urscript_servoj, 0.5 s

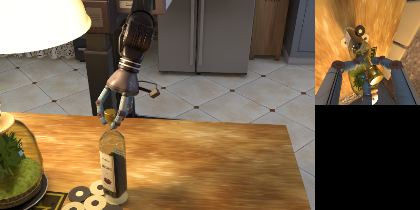R joints 79 246 228 -20 -67 44, 163 -1007 280, -24 -44 -86, -42 -75 50, 22, tips 0 -18 145, 18 9 145, -17 9 145. Torso joints 784. Camera 473 -1832 867, -18 83 -52, 98 20 -2
servoj([1.3809, 0.246, 0.228, -0.3571, -1.1746, 0.7739])
rq_move(216)
set_thumb([0.000, -0.018, 0.145])
set_index([0.018, 0.009, 0.145])
set_middle([-0.017, 0.009, 0.145])
set_torso([0.784])

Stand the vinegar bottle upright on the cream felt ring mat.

servoj([1.4304, 0.273, 0.256, -0.4024, -1.2477, 0.9431])
rq_move(243)
set_thumb([0.000, 0.000, 0.136])
set_index([-0.009, -0.001, 0.128])
set_middle([0.010, -0.003, 0.128])
set_torso([0.785])
